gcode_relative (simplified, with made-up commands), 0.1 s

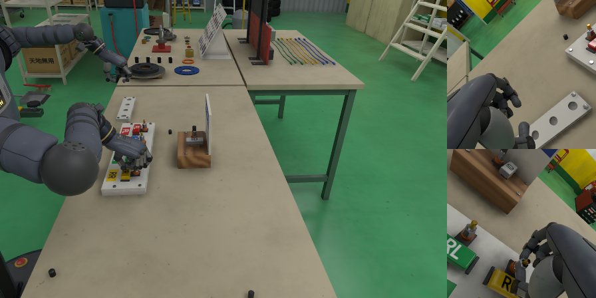R 445 -86 41, 6 0 -100, 99 -10 6, 3, tips 17 33 106, 19 58 108, 7 45 62, -10 43 56, -22 42 51. L 400 419 123, 5 -1 -100, -96 26 -6, 14, tips 17 -27 106, 18 -67 108, 7 -44 74, -10 -40 66, -21 -39 60. Base. Camera 478 -925 621, 22 82 -52, 97 -24 3

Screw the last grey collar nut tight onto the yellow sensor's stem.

T1 G91 G1 X0.0 Y0.0 Z0.0 A0.0 B0.0 C1.0 S0.0
T1 M100 (thumb) -1.0 -5.0 2.0
T1 M100 (index) -1.0 5.0 3.0
T2 G91 G1 X0.0 Y0.0 Z0.0 A0.0 B0.0 C0.0 S13.4
